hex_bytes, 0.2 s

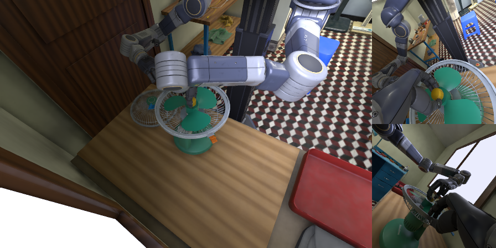R -107 457 504, 43 76 -49, 50 -65 -57, 0, tips 15 41 123, 25 54 125, 7 55 125, -10 42 58, -22 41 53. L -17 434 404, 0 100 1, -15 1 -99, 25, tips 16 -26 124, 24 -66 125, 6 -66 125, -10 -42 56, -22 -42 51. Base. Camera 686, -6 82 57, 100 8 0

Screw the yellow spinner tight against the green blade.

800800800800800800FFF800800800800800800800800800800800800800800800809801803801800826B707FA85E8108007C08068017C2803800800800800800800800800800
